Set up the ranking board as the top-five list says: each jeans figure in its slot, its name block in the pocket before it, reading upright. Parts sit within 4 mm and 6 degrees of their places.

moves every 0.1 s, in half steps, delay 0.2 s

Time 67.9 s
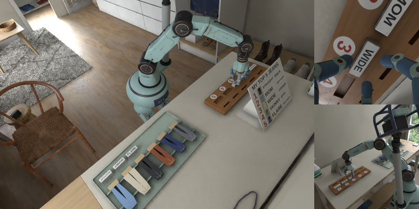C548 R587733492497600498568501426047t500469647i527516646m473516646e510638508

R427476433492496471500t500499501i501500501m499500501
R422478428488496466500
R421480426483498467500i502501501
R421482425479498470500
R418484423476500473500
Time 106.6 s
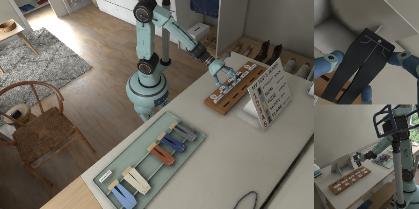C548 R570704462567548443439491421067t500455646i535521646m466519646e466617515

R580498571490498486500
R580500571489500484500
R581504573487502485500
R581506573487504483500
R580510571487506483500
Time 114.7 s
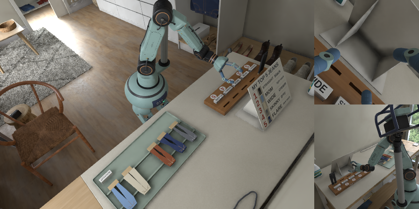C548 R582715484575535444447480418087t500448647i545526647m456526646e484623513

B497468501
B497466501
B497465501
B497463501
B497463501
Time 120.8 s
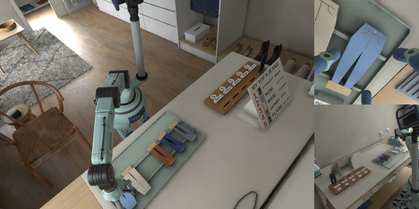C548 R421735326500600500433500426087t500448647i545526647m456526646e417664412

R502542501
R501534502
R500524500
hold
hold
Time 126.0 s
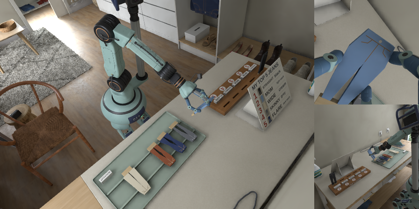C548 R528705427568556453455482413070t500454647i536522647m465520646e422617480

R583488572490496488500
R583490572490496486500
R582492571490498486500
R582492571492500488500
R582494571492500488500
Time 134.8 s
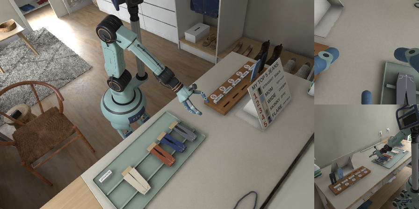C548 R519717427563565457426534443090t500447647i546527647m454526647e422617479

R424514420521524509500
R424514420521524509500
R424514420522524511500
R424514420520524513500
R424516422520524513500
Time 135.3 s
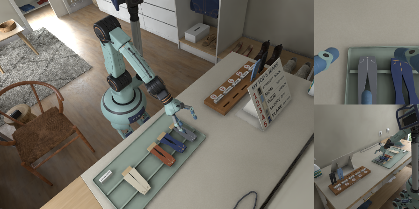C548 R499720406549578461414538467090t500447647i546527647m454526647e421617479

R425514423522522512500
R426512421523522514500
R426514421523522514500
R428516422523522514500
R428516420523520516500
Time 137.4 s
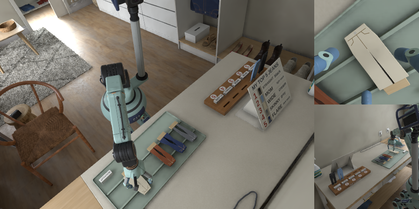C548 R441734347500600500406500533090t500447647i546527647m454526647e426645428

R500532500
R500534500
R500530500
R500522500
R500514500
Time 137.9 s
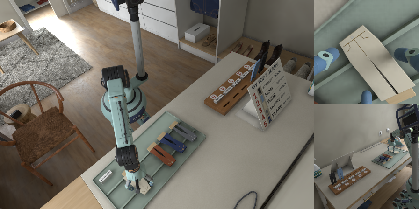C548 R441742347499600500406499533090t500447647i546527647m454526647e427647426

R500508500
hold
hold
Rt500506500i495497500m505497500
Rt500512500i490494500m510494500
Rt500512500m510494500
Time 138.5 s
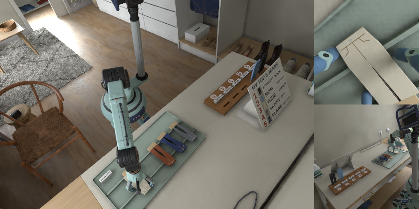C548 R441745347500600500406499533090t500447647i546527647m454526647e427648425

Rt500512500i490494500m510494500
Rt500501499i496497499m502500499
Rt500503499i490493498m505499499
R500498500t500503498i489491497m506500498
R500490500t500507499i487491498m509499499
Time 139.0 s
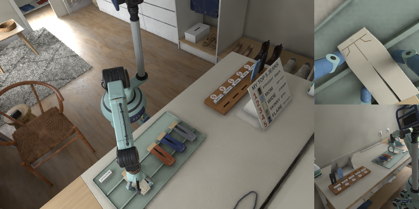C548 R441745347500600500406499533074t500457647i541525647m462520647e427648425

R500480500i489492498m509500499
R500468500m508501499
R500458500
R500458500
R500466500
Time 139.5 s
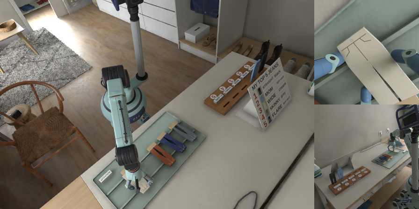C548 R441739347500600500406500533072t500458646i542524647m464520646e427647426

R500480500m507502499
hold
hold
hold
R508494508499500498500
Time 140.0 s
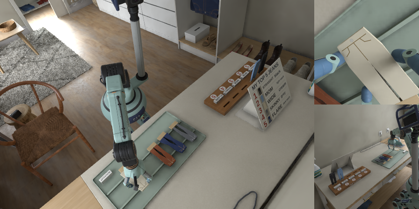C548 R441733347500600500406500533072t500458646i542524647m464521646e427645428

R520488519497498497500
R538480539492496492500
R555476555488496487500
R567472569483496482500
R575470575480496479500
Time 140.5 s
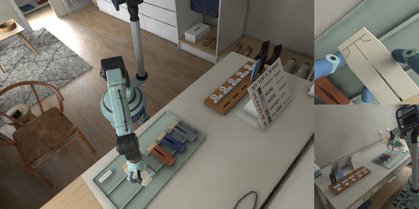C548 R447730353504600496405505531072t500458646i542524647m465521646e427640433

R575472577480498479500
R573474577480496481500
R573474575480494481500
R575474575480494481500
R577474576482494480500
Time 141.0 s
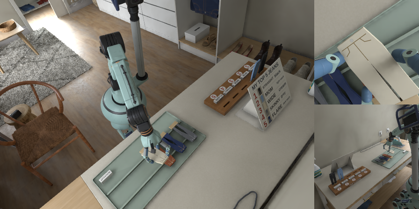C548 R468723373523595477407528524072t500458646i542524647m465521646e427625457

R577476574482492480500
R577476574482490480500
R579476574482490480500
R578476572484490480500
R578478572486490479500
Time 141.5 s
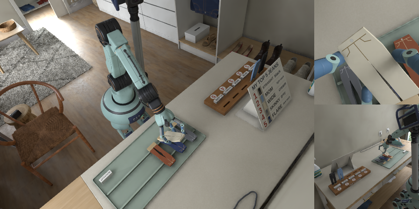C548 R489716393541583463413548510072t500458646i542524647m465521646e422618475

R579478574486490479500
R581478573486490481500
R583478572489490482500
R585476574489490482500
R586476576488492480500
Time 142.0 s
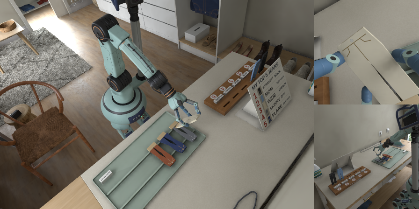C548 R511710412559568456423564495072t500458646i542524647m465521646e418616481

R583478574489492482500
R585480574491492482500
R584482572491494482500
R584486572489496484500
R584486572489496484500
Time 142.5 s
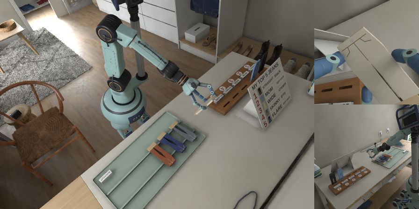C548 R534704432572552454435574483072t500458646i542524647m465521646e423617480

R584490572491498484500
R584492570491500484500
R587494573489502482500
R584498572489506482500
R584504572489508482500
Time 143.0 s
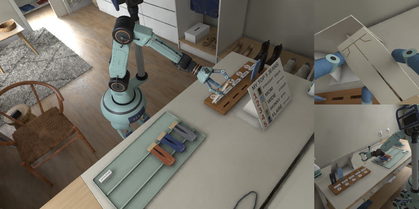C548 R557701451579537451447581476072t500458646i542524647m465521646e439622480

R584506570489510482500
R586512571489514482500
R586518569488516480500
R581528569488518479500
R577536566489522476500
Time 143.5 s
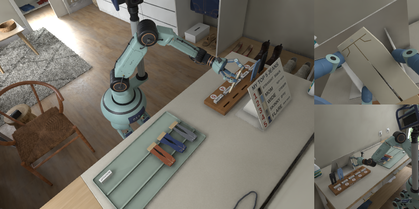C548 R581702471577519439457586472072t500458646i542524647m465521646e464635490

R565542554494518479500
R549542542496512485500
R532530524497506490500
R516520514
R508510506
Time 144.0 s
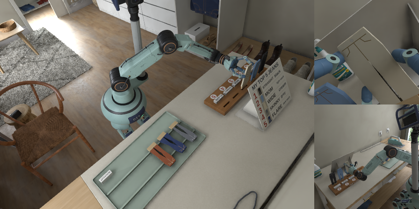C548 R598712485568502426468591473072t500458646i542524647m465521646e487661506

hold
R500500500500498500500
hold
R500498500
hold
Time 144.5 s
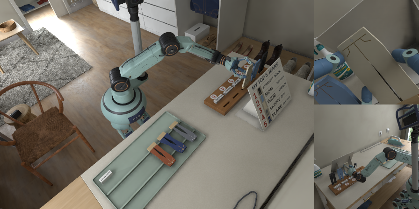C548 R600713486568501427469591473072t500458646i542524647m465521646e489666508

hold
R498502501
R497506503499500498500
R497508505
R498508507501502498500
R497508505
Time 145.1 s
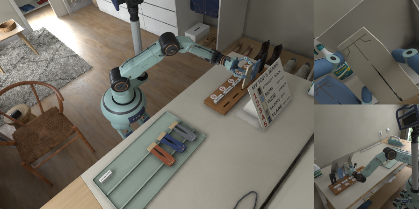C548 R599714486568501427470591472072t500458646i542524647m465521646e489666508

R498510501
R499510498
R500512500
R500512500
R500512500
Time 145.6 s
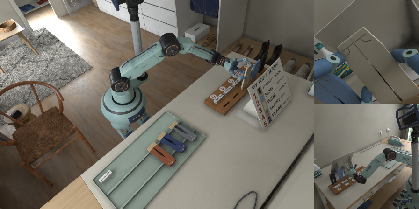C548 R599716487568500426470592473072t500458646i542524647m465521646e490668509

R500510500
R500510500
R500508500
hold
hold
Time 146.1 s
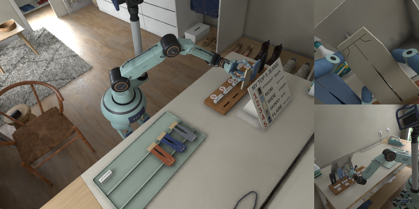C548 R599720487567500426470592473072t500458646i542524647m465521646e490669509

hold
R498500501500490500500t500503500i490493499m504501500
R496502501500482500500t500501500i491494499m502501500
R498500499500486500500i492495499m501501500
R500500500t500501500i494497500m501501500
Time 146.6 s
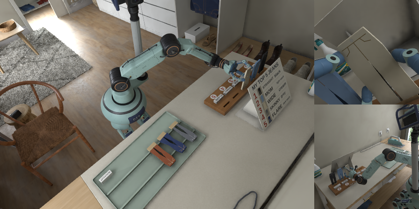C548 R599720487571500430472592472073t500458647i543524647m464521646e490669508

Rt500501500i498499500m501501500
Rt500499500i501501500m500501500
Rt500497500i502502500m498502500
Rt500495500i504503500m496503500
Rt500490500i507505500m490506500
Rt500492500i505503500m492504500
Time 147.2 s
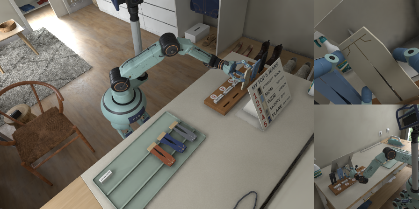C548 R599720488574500433473592471077t500455647i545525647m463522646e489666507

Rt500495500i500501500
Ri496498500
R493500506
R489498511500502500500
R485490519500508500500
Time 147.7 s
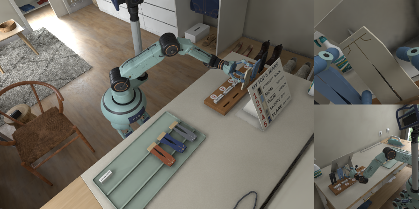C548 R598720488574500433473592471091t500447647i547528647m455526646e489666506

R484482523500512500500
R485474519500512500500
R489470513500508500500
R494480508500504500500
hold
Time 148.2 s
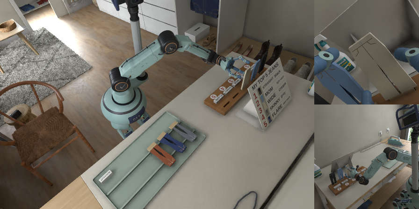C548 R594716492569500427471592473090t500447647i546527647m454526646e488664510

hold
hold
R491494496499498502500t500504500i496497500m505497500
R479486493500496506500
R467480486502488514500t500504500
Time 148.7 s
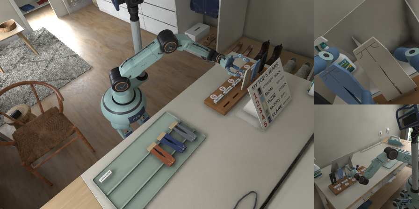C548 R594714493568500427470591473090t500447647i546527647m454526646e487663511

R456476477502482520500t500501500
R449478465503478524500t500501500i498499500
R449482458505476526500m502499500
R447486452507476525500
R441490444508476527500t500501500m499500500
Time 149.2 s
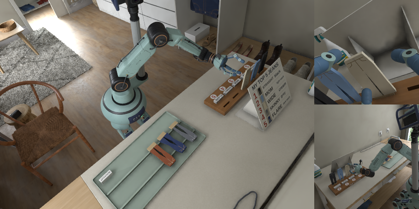C548 R583709487577513438460586468080t500451647i542524647m459524646e476646503

R437494437508476527500m499501500
R436498433508476527500
R434504429508478529500
R431510426506478529500
R428514427504480530500
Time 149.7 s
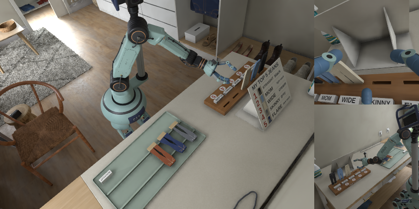C548 R566708471583536458448577462079t500452647i541524647m459524646e454628487

R428516427505480532500
R430518428505482532500
R428520429503482532500
R431520430501482533500
R431520430501484533500
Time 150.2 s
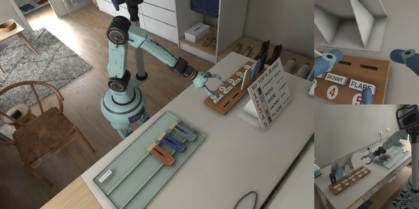C548 R546713452576561475436561454079t500452647i541524647m459524646e434620478

R431522430501486533500
R431522430501486535500
R434522433501486535500
R437520439500486535500
R442518441500486535500
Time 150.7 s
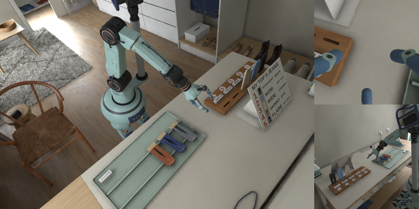C548 R527718434556582486428540444079t500452647i541524647m459524646e428619476

R445518445501488535500
R451522449501488535500
R454522453504488536500
R457524456504486536500
R461528459503488532500
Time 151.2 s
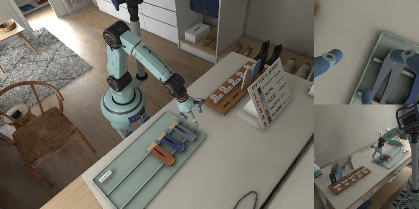C548 R510724419528596493427517434079t500452647i541524647m459524646e432621471

R465532464504492528500
R469534471506496523500
R478530481504498515500
R489522489502500508500
R495512495
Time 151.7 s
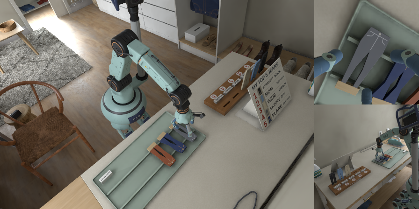C548 R499732409503600500430502429079t500452647i541524647m459524646e441628461

R498504499501500502500
hold
hold
R502510499
R501524498
